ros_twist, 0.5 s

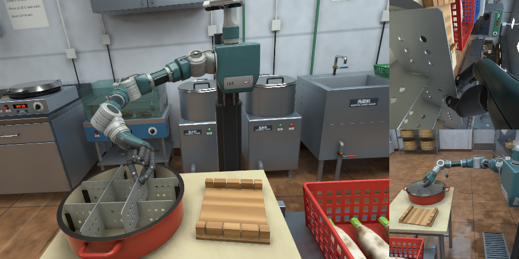R 643 -367 130, 74 0 -68, 0 100 0, 0, tips 15 38 124, 24 51 126, 7 50 125, -10 43 56, -22 42 51. Camera 1217 -209 495, -93 0 -37, 4 100 -8

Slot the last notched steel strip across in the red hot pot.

twist: {linear: {x: 0.000, y: 0.000, z: -0.075}, angular: {x: 0.00, y: 0.00, z: 0.00}}
gripper: {position: 0.000}
thumb: {thumb_x: 0.000, thumb_y: 0.000, thumb_z: 0.000}
index: {index_x: 0.000, index_y: 0.000, index_z: 0.000}
middle: {middle_x: 0.000, middle_y: 0.000, middle_z: 0.000}
ring: {ring_x: 0.000, ring_y: 0.000, ring_z: 0.000}
little: {little_x: 0.000, little_y: 0.000, little_z: 0.000}
